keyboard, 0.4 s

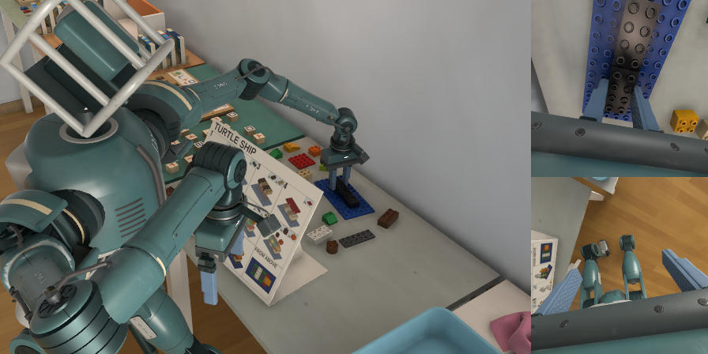R -60 683 716, 0 100 0, -30 0 -95, 110. L 226 1007 1426, 0 100 0, -92 0 -40, 31. Base. Camera 1795, 1 57 82, 100 -1 0

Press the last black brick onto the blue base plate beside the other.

L> f11 x13
